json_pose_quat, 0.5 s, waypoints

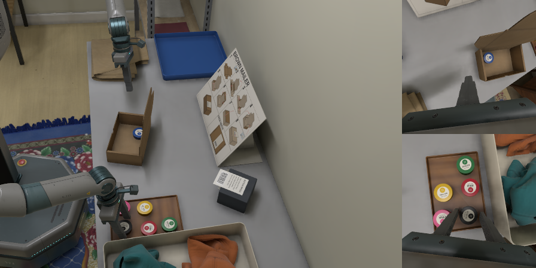R 623 -387 811, 22 0 -97, 1 -100 0, 64. L 523 193 911, 17 -26 -95, -2 -97 26, 0. Base. Camera 837 -1083 2092, 0 67 -74, 99 9 9
{"right": {"position": [0.623, -0.387, 0.811], "rotation": [0.002, -0.994, -0.005, -0.112], "gripper": 0.064}, "left": {"position": [0.523, 0.193, 0.911], "rotation": [0.130, 0.988, -0.001, 0.089], "gripper": 0.000}, "base": [0.000, 0.000, 0.000]}

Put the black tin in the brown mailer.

{"right": {"position": [0.623, -0.387, 0.809], "rotation": [0.001, -0.993, -0.005, -0.114], "gripper": 0.049}}
